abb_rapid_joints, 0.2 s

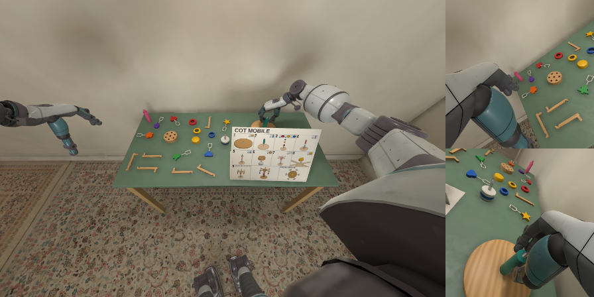R joints 58 57 -48 61 105 -61 -71, 724 -544 100, 1 0 -100, 58 82 1, 27, tips 21 37 153, 34 87 155, 9 82 154. L joints 59 66 -39 115 66 -68 17, 660 332 359, 1 0 -100, -92 39 0, 119, tips 22 14 152, 30 -130 154, 6 -130 154. Torso joints 530. Base. Head -20 54. Camera 144 -25 776, 55 -20 -81, -34 -94 0
T_ROB_R: MoveAbsJ [57.7,56.5,-48.3,60.6,105.0,-60.7,-71.0], vmax, fine, tool0;
T_ROB_R: g_MoveTo 26.9;
T_ROB_R: Set_thumb [20.8,37.4,153.3];
T_ROB_R: Set_index [33.6,87.5,154.9];
T_ROB_R: Set_middle [9.0,82.0,154.3];
T_ROB_L: MoveAbsJ [58.9,66.1,-38.9,114.5,66.4,-67.7,16.9], vmax, fine, tool0;
T_ROB_L: g_MoveTo 119.0;
T_ROB_L: Set_thumb [21.5,13.6,151.9];
T_ROB_L: Set_index [29.9,-129.6,153.6];
T_ROB_L: Set_middle [5.8,-130.2,154.5];
Set_torso [529.9];
Set_base [0.0,0.0,0.0];
Set_head [-19.9,54.1];

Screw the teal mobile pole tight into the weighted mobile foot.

T_ROB_R: MoveAbsJ [65.5,48.9,-49.8,45.6,104.2,-79.7,-95.7], vmax, fine, tool0;
T_ROB_R: g_MoveTo 20.6;
T_ROB_R: Set_thumb [21.6,38.0,153.8];
T_ROB_R: Set_index [33.6,79.8,154.6];
T_ROB_R: Set_middle [9.0,78.9,154.6];
T_ROB_L: MoveAbsJ [58.8,66.2,-38.9,114.5,66.5,-67.5,16.8], vmax, fine, tool0;
Set_base [0.1,-0.1,0.0];
